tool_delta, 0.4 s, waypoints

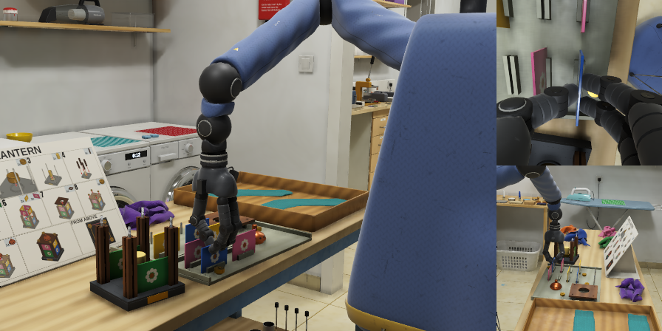R -68 435 1330, 1 100 0, 80 -1 -60, 0, tips 0 -11 176, 15 10 177, -15 9 178. Camera 506, 0 19 98, 100 -2 0

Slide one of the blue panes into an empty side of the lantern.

R501500449t500515493i500490496m500489495
